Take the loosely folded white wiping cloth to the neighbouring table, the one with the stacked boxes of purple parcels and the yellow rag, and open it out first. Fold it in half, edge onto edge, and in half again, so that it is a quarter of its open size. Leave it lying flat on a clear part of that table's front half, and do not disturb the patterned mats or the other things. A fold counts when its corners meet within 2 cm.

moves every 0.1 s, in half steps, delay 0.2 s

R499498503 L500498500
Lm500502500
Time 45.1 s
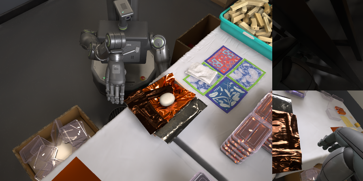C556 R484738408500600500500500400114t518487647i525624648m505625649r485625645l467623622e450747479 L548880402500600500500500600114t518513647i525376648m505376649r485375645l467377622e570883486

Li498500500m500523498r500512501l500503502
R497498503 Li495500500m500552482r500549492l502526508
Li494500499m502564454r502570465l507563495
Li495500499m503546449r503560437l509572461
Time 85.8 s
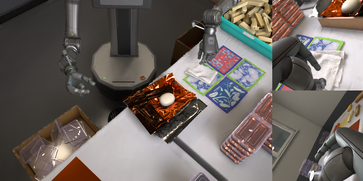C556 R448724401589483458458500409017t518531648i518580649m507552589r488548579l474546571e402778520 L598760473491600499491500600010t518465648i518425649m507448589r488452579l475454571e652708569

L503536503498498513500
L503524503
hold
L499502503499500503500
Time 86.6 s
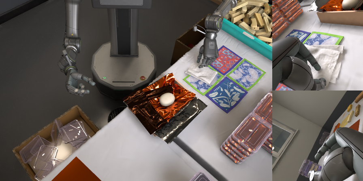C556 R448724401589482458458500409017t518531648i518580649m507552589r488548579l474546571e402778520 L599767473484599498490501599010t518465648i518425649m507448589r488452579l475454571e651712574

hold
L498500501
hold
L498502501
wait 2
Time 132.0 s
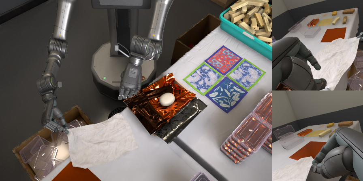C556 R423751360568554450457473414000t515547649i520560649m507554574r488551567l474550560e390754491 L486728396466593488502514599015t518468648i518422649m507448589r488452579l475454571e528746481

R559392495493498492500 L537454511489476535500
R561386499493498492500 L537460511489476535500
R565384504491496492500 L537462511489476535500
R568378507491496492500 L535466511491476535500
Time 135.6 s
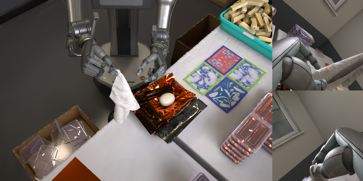C556 R482659374582525448457467416000t515547649i520560649m507554574r488551567l474550560e427726467 L510702401428516433432500573016t518468648i518421649m507448589r488452579l475454571e540767501

hold
hold
hold
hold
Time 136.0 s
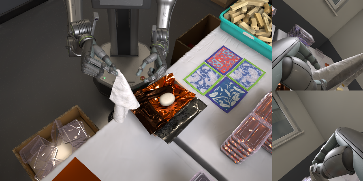C556 R482659373582525448457467416000t515547649i520560649m507554574r488551567l474550560e427726467 L510702401428516433432500573016t518468648i518421649m507448589r488452579l475454571e540767501

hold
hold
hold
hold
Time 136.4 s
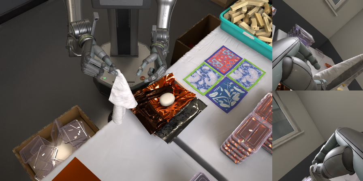C556 R482659374582525448457467416000t515547649i520560649m507554574r488551567l474550560e427726467 L510702401428516433432500573016t518468648i518421649m507448589r488452579l475454571e540767501

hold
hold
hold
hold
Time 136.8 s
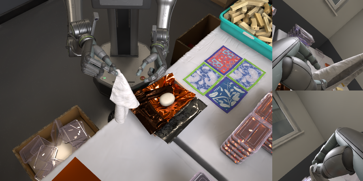C556 R482659374582525448457467416000t515547649i520560649m507554574r488551567l474550560e427726467 L510702401428516433432500573016t518468648i518421649m507448589r488452579l475454571e540767501

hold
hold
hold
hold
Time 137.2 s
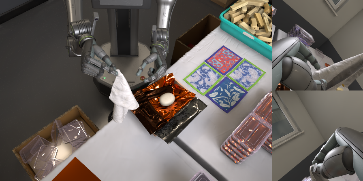C556 R482659374582525448457467416000t515547649i520560649m507554574r488551567l474550560e427726467 L510702401428516433432500573016t518468648i518421649m507448589r488452579l475454571e540767501

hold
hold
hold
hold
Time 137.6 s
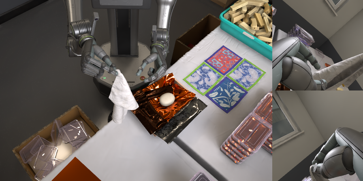C556 R482659374582525448457467416000t515547649i520560649m507554574r488551567l474550560e427726467 L510702401428516433432500573016t518468648i518421649m507448589r488452579l475454571e540767501

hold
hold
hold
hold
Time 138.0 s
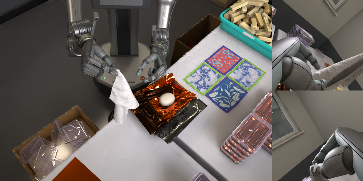C556 R482659374582525448457467416000t515547649i520560649m507554574r488551567l474550560e427726467 L510702401428516433432500573016t518468648i518421649m507448589r488452579l475454571e540767501

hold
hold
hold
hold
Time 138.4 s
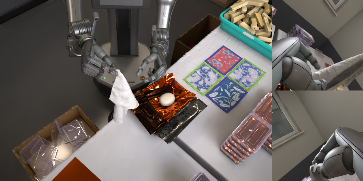C556 R482659374582525448457467416000t515547649i520560649m507554574r488551567l474550560e427726467 L510702401428516433432500573016t518468648i518421649m507448589r488452579l475454571e540767501

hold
R490502495511508501500 L497502499499500498500
R483508487523514501500 L494506496501500497500
R475512481534520499500 L493510492503502497500
R472516480537524498500 L492512490503502497500
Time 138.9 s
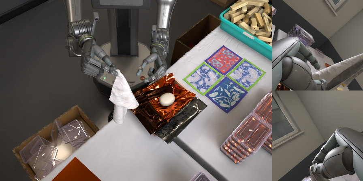C556 R482660373581526448456468416000t515547649i520560649m507554574r488551567l474550560e427726467 L510702401428516433432500573016t518468648i518421649m507448589r488452579l475454571e540767501

R472518480539526497500 L494512489503502495500
R472516480539528497500 L495512491503502495500
R472518480539528495500 L495512491504502494500
R472516480539528495500 L494514489
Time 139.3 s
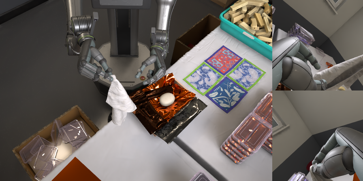C556 R477663369574537444444487418000t515547649i520560649m507554574r488551567l474550560e428717463 L508705398428519434432500574016t518468648i518421649m507448589r488452579l475454571e539767500

R471518482538528494500 L494514489505502496500
R471518482537528492500 L494512489503502497500
R473520482536528488500 L495512491503502495500
R475522481533528487500 L494512489503502495500
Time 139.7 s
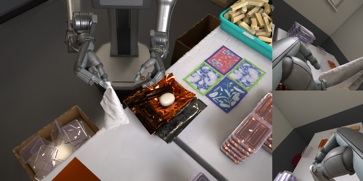C556 R472666366568546442434504425000t515547649i520560649m507554574r488551567l474550560e429711461 L508707397428522435433500574016t518468648i518421649m507448589r488452579l475454571e539766500

R475526481533530485500 L494512489504502494500
R475526483532530483500 L494512489
R475528483530530482500 L494512489505502496500
R475528483529530480500 L494514489
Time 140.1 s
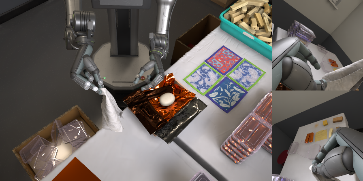C556 R468671362562552442424522439000t515547649i520560649m507554574r488551567l474550560e430703459 L507709395427525436434501575016t518468648i518421649m507448589r488452579l475454571e539766499

R473530484526530478500 L492512490503502495500
R473528484524530477500 L492512490503502495500
R476530485523530475500 L492512490503502495500
R478530486521530474500 L494512489504502494500
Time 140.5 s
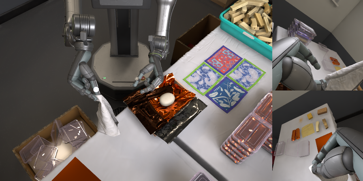C556 R464676359558555440419540458000t515547649i520560649m507554574r488551567l474550560e430697458 L506712393427528437435500576016t518468648i518421649m507448589r488452579l475454571e539765499

R482532489521530474500 L495512491
R485532492520530472500 L494514489505502496500
R493532498519528470500 L492516490505502496500
R499532503519526470500 L492514488504502494500
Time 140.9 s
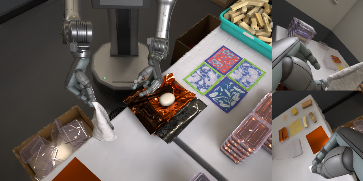C556 R460681356556555438420556477000t515547649i520560649m507554574r488551567l474550560e429692457 L505714391427531439436501577016t518468648i518421649m507448589r488452579l475454571e539765498

R504534507519524470500 L492514488
R510532509519524470500 L494516487503502495500
R513532514519522470500 L494516487504502494500
R520528521519520470500 L494516487
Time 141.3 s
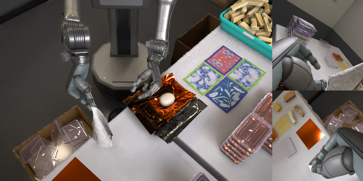C556 R460687355555552435429570496000t515547649i520560649m507554574r488551567l474550560e429690457 L504717389428535440436500577016t518468648i518421649m507448589r488452579l475454571e539764497

R526526527519518470500 L491516486504502494500
R532524532519516470500 L491518486505502496500
R537520536522514471500 L490518484505502496500
R538516538521512474500 L491518486505500496500
